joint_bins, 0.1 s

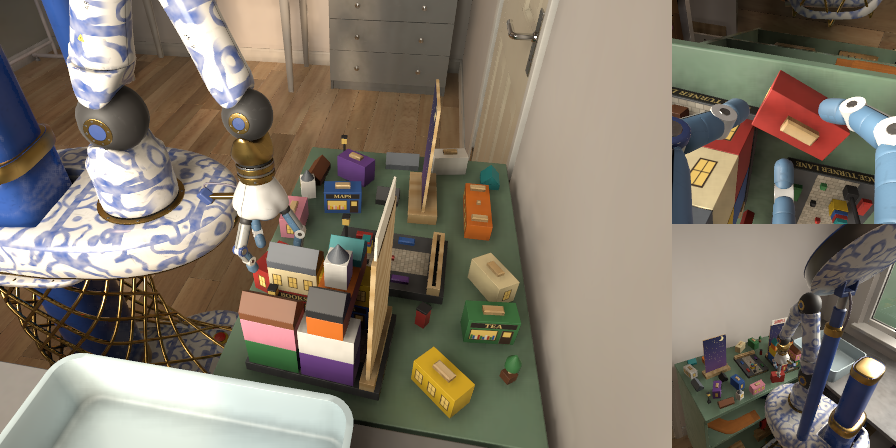R joints 3 10 -13 146 -10 21 -69, 318 -99 78, 3 -11 -99, 48 87 -8, 62, tips 0 -39 147, 34 20 147, -34 19 147. Torso joints 480. Base. Camera 490 -688 649, -7 76 -65, 100 7 -1

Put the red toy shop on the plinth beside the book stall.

129 135 129 128 129 121 128 112 128 128 128 128 128 128 128 128 128 128 128 128 128
